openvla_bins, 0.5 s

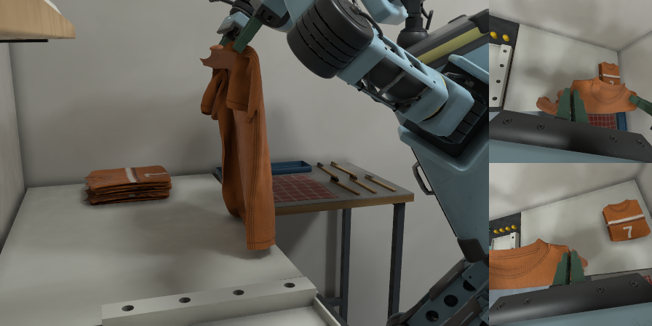R -73 -246 1284, -52 85 -5, -32 -14 94, 5. L -10 -236 1058, -59 75 29, -11 -44 89, 4. Base. Camera 1251, -1 -97 -23

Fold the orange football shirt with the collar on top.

117 130 127 129 129 128 0 117 134 129 126 126 128 0 128 128 128
